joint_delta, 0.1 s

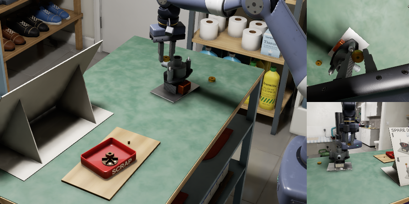R joints 21 54 44 0 82 -149, 626 -213 162, 0 0 -100, 78 62 0, 26. Torso joints 527. Camera 159 1270 969, 27 -80 -54, -94 -34 3

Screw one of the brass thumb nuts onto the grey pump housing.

R513482509500509362476
